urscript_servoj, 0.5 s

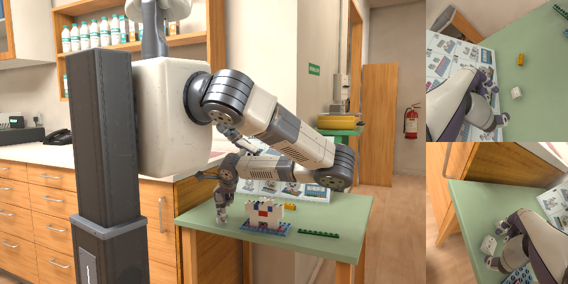R joints 55 27 -99 121 21 -61 53, 345 46 35, 0 0 -100, 60 80 0, 29, tips 15 16 124, 15 77 125, 6 44 74, -10 40 66, -21 39 60. L joints 105 28 -137 83 -37 21 138, 620 110 142, 0 0 -100, -51 86 0, 28, tips 16 -17 124, 15 -76 125, 6 -43 74, -10 -40 66, -21 -40 59. Torso joints 689. Base. Camera -473 -663 447, 74 66 -14, 67 -74 -3
servoj([0.9576, 0.4754, -1.7364, 2.1092, 0.3635, -1.0644, 0.9324]) # right
rq_move(177) # right
set_thumb([0.015, 0.016, 0.124]) # right
set_index([0.015, 0.077, 0.125]) # right
set_middle([0.006, 0.044, 0.074]) # right
set_ring([-0.010, 0.040, 0.066]) # right
set_little([-0.021, 0.039, 0.060]) # right
servoj([1.8409, 0.4808, -2.3904, 1.4410, -0.6449, 0.3691, 2.4021]) # left
rq_move(181) # left
set_thumb([0.016, -0.017, 0.124]) # left
set_index([0.015, -0.076, 0.125]) # left
set_middle([0.006, -0.043, 0.074]) # left
set_ring([-0.010, -0.040, 0.066]) # left
set_little([-0.021, -0.040, 0.059]) # left
set_torso([0.689])
set_base([0.000, 0.000, 0.0000])

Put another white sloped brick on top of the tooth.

servoj([0.9247, 0.4735, -1.7473, 2.0686, 0.3277, -1.0296, 0.9285]) # right
rq_move(212) # right
set_thumb([0.015, 0.025, 0.125]) # right
set_index([0.015, 0.067, 0.126]) # right
set_middle([0.006, 0.044, 0.073]) # right
set_little([-0.021, 0.040, 0.060]) # right
set_index([0.015, -0.077, 0.125]) # left
set_little([-0.022, -0.039, 0.059]) # left
set_base([0.000, 0.000, 0.0001])
